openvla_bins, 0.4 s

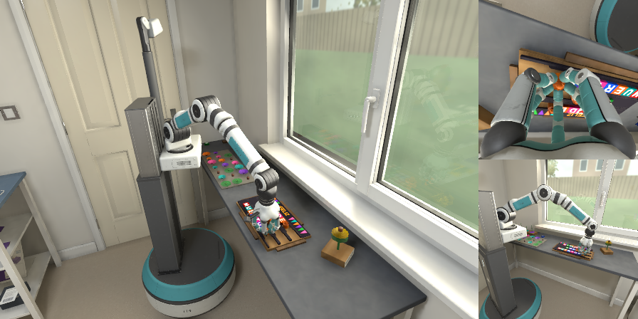R 111 284 1100, 5 84 54, 27 -53 81, 17, tips 0 -16 146, 17 -6 146, 11 14 146, -10 13 146, -15 -5 146. Base. Camera 776, -6 -90 -42

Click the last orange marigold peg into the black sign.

129 136 132 128 128 128 3 128 128 128 128 129 128 128 128 128 128 128 128 127 128 129 128 128 128
